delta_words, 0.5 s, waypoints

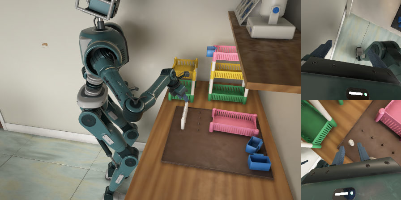R 173 647 1150, 45 84 32, 58 -1 -81, 40. L -153 994 1635, 36 93 -9, -11 -6 -99, 110. Base. Camera 1554, -1 50 87, 100 2 0

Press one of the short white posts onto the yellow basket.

R right 1 down 9 tipaway 0 L right 0 B500500500
